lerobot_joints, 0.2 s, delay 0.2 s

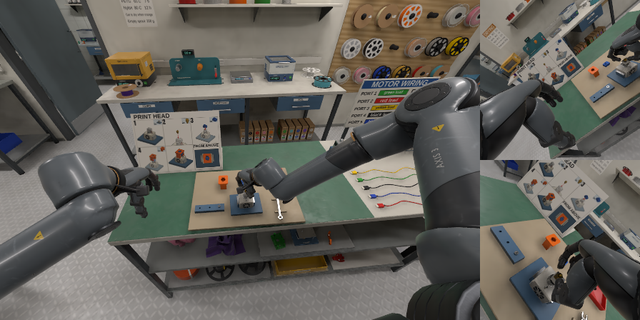R joints 97 60 -132 113 22 -32 110, 574 -143 103, 0 0 -100, 98 20 0, 8, tips 17 29 108, 25 64 109, 6 43 74, -13 40 66. L joints 26 63 -30 142 42 -87 57, 482 157 263, 0 0 -100, -99 15 0, 69, tips 17 -4 124, 27 -89 125, 6 -90 125, -13 -40 66. Torso joints 757. Camera 132 -20 668, 73 -17 -66, -22 -98 0
{"right_j1.pos": 97.0, "right_j2.pos": 60.0, "right_j3.pos": -131.7, "right_j4.pos": 112.5, "right_j5.pos": 21.9, "right_j6.pos": -31.9, "right_j7.pos": 110.1, "right_grip.pos": 9, "right_thumb_x.pos": 17.1, "right_thumb_y.pos": 28.6, "right_thumb_z.pos": 107.8, "right_index_x.pos": 25.5, "right_index_y.pos": 63.8, "right_index_z.pos": 109.4, "right_middle_x.pos": 5.6, "right_middle_y.pos": 43.3, "right_middle_z.pos": 74.3, "right_ring_x.pos": -13.1, "right_ring_y.pos": 40.3, "right_ring_z.pos": 66.3, "left_j1.pos": 26.1, "left_j2.pos": 63.2, "left_j3.pos": -29.6, "left_j4.pos": 142.5, "left_j5.pos": 42.0, "left_j6.pos": -86.7, "left_j7.pos": 57.4, "left_grip.pos": 71, "left_thumb_x.pos": 17.2, "left_thumb_y.pos": -4.3, "left_thumb_z.pos": 123.8, "left_index_x.pos": 27.4, "left_index_y.pos": -89.0, "left_index_z.pos": 124.9, "left_middle_x.pos": 5.6, "left_middle_y.pos": -89.6, "left_middle_z.pos": 125.0, "left_ring_x.pos": -13.1, "left_ring_y.pos": -39.9, "left_ring_z.pos": 66.5, "t1.pos": 757.3}

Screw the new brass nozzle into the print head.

{"right_j1.pos": 95.2, "right_j2.pos": 59.3, "right_j3.pos": -133.7, "right_j4.pos": 93.9, "right_j5.pos": 8.1, "right_j6.pos": 15.5, "right_j7.pos": 81.2, "right_grip.pos": 9, "right_thumb_x.pos": 17.0, "right_thumb_y.pos": 28.6, "right_thumb_z.pos": 107.6, "right_index_x.pos": 25.7, "right_index_y.pos": 63.8, "right_index_z.pos": 109.4, "right_middle_x.pos": 5.6, "right_middle_y.pos": 43.3, "right_middle_z.pos": 74.4, "right_ring_x.pos": -13.3, "right_ring_y.pos": 40.1, "right_ring_z.pos": 66.2, "left_j1.pos": 26.3, "left_j2.pos": 63.2, "left_j3.pos": -29.8, "left_j4.pos": 142.4, "left_j5.pos": 41.9, "left_j6.pos": -86.8, "left_j7.pos": 57.4, "left_grip.pos": 71, "left_thumb_x.pos": 17.2, "left_thumb_y.pos": -3.5, "left_thumb_z.pos": 123.8, "left_index_x.pos": 27.7, "left_index_y.pos": -88.8, "left_index_z.pos": 124.9, "left_middle_x.pos": 5.6, "left_middle_y.pos": -89.9, "left_middle_z.pos": 125.0, "left_ring_x.pos": -13.2, "left_ring_y.pos": -40.3, "left_ring_z.pos": 66.2, "t1.pos": 757.2}
